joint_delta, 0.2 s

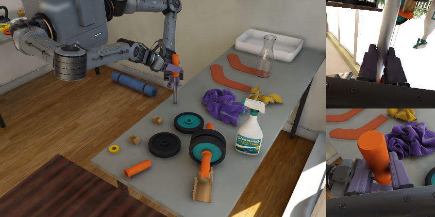R joints 92 16 -103 116 -23 -40 -68, 446 179 199, 50 71 -49, 82 -58 -1, 31. L joints 64 70 -123 117 44 13 58, 445 173 114, 64 -77 0, 77 64 0, 17. Torso joints 588. Base. Camera 1099 -795 826, -49 64 -59, 81 59 -3

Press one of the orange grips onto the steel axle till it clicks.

R484500481496523495478469 L498500499500501500496483 T499 B500500500
